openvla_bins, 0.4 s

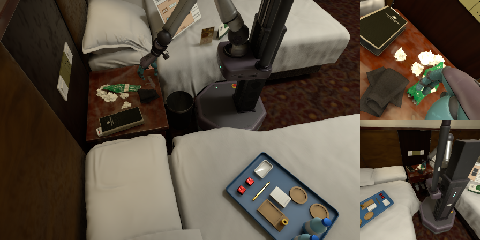R -178 -258 1281, 1 59 80, -93 30 -21, 60, tips 15 9 124, 23 84 126, 7 84 125, -10 41 66, -21 39 59. Base. Camera 1546, -1 -59 -80

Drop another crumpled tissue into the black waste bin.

75 173 100 128 127 127 159 128 128 128 128 128 128 128 128 128 128 128 128 128 128 128 128 128 128
